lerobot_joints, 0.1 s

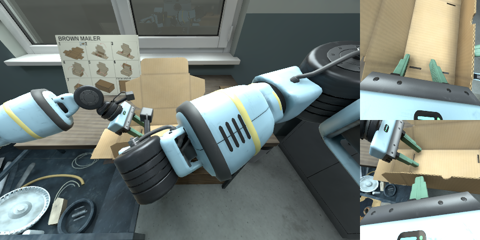R joints 140 2 -101 119 52 -81 103, 451 101 827, 64 26 -72, 37 -93 -1, 0. L joints 114 49 -79 100 105 -64 -42, 550 145 778, 4 -60 -80, -100 -5 -1, 52. Torso joints 247. Base. Head 0 45. Camera 240 0 1149, 71 0 -71, 0 -100 0
{"right_j1.pos": 139.7, "right_j2.pos": 2.3, "right_j3.pos": -100.7, "right_j4.pos": 119.3, "right_j5.pos": 52.2, "right_j6.pos": -81.0, "right_j7.pos": 103.3, "right_grip.pos": 0, "left_j1.pos": 113.6, "left_j2.pos": 49.4, "left_j3.pos": -79.1, "left_j4.pos": 100.4, "left_j5.pos": 105.5, "left_j6.pos": -63.5, "left_j7.pos": -42.2, "left_grip.pos": 47, "t1.pos": 246.6, "forward.pos": 0.0, "left.pos": 0.0, "turn_left.pos": 0.0, "pan.pos": 0.0, "tilt.pos": 45.0}

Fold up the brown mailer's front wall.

{"right_j1.pos": 138.9, "right_j2.pos": 2.0, "right_j3.pos": -99.3, "right_j4.pos": 108.6, "right_j5.pos": 62.4, "right_j6.pos": -78.3, "right_j7.pos": 95.4, "right_grip.pos": 0, "left_j1.pos": 113.1, "left_j2.pos": 49.0, "left_j3.pos": -80.1, "left_j4.pos": 100.5, "left_j5.pos": 103.7, "left_j6.pos": -62.9, "left_j7.pos": -41.9, "left_grip.pos": 47, "t1.pos": 242.8, "forward.pos": 0.0, "left.pos": 0.0, "turn_left.pos": 0.0, "pan.pos": -0.1, "tilt.pos": 45.0}
